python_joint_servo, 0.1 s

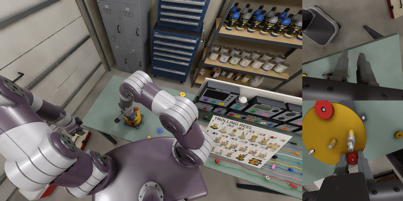R joints -38 39 35 86 1 20 82, 364 56 133, 0 0 -100, -71 -71 0, 23. L joints 32 12 31 119 -1 18 -91, 304 342 240, 0 0 -100, 87 50 1, 22. Torso joints 900. Base. Camera 8 -12 902, 53 -12 -84, -22 -98 0
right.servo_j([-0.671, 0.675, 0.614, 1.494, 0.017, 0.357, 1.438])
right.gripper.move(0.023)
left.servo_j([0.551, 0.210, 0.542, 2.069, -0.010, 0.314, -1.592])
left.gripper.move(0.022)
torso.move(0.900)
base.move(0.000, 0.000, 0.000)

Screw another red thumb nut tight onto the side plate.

right.servo_j([-0.666, 0.672, 0.617, 1.502, 0.026, 0.341, 1.921])
right.gripper.move(0.015)
left.servo_j([0.549, 0.210, 0.542, 2.069, -0.012, 0.314, -1.588])
